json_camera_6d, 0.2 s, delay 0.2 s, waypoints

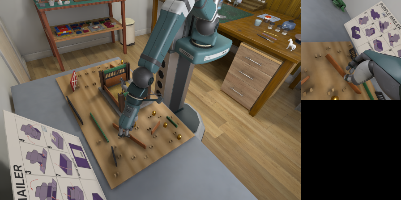R -89 128 714, -9 62 78, -49 65 -58, 13, tips 15 33 124, 24 61 126, 6 61 126. Base. Camera 653, 6 -71 -70
{"arm": {"position": [-0.089, 0.128, 0.714], "rotation": [0.864, 0.439, -0.247, -0.495, 0.647, -0.580], "gripper": 0.013, "thumb": [0.015, 0.033, 0.124], "index": [0.024, 0.061, 0.126], "middle": [0.006, 0.061, 0.126]}, "base": [0.000, 0.000, 0.000]}

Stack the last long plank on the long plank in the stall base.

{"arm": {"position": [-0.091, 0.145, 0.732], "rotation": [0.859, 0.445, -0.251, -0.501, 0.636, -0.587], "gripper": 0.013, "thumb": [0.015, 0.033, 0.124], "index": [0.024, 0.062, 0.125], "middle": [0.006, 0.061, 0.126]}, "base": [0.000, 0.000, 0.000]}
